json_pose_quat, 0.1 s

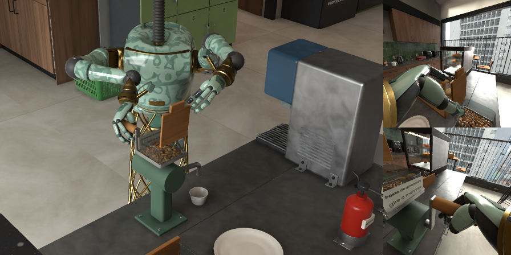R 519 -52 233, 40 41 -82, 71 -70 0, 0, tips 8 39 97, 20 38 104, 5 48 108. L 607 135 405, 30 -73 -61, -95 -18 -25, 74, tips 13 5 104, 17 -80 107, 4 -84 106. Camera 1957 134 1083, -87 0 -49, -2 100 3
{"right": {"position": [0.519, -0.052, 0.233], "rotation": [0.115, -0.881, -0.367, -0.277], "gripper": 0.000, "thumb": [0.008, 0.039, 0.097], "index": [0.020, 0.038, 0.104], "middle": [0.005, 0.048, 0.108]}, "left": {"position": [0.607, 0.135, 0.405], "rotation": [0.184, 0.657, -0.613, 0.399], "gripper": 0.074, "thumb": [0.013, 0.005, 0.104], "index": [0.017, -0.080, 0.107], "middle": [0.004, -0.084, 0.106]}}

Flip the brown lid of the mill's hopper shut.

{"right": {"rotation": [0.114, -0.880, -0.367, -0.278], "gripper": 0.003, "thumb": [0.008, 0.030, 0.099], "index": [0.021, 0.045, 0.106], "middle": [0.007, 0.053, 0.107]}, "left": {"position": [0.612, 0.113, 0.390], "rotation": [0.187, 0.651, -0.617, 0.401], "gripper": 0.075, "thumb": [0.013, 0.005, 0.105], "index": [0.018, -0.084, 0.105]}}
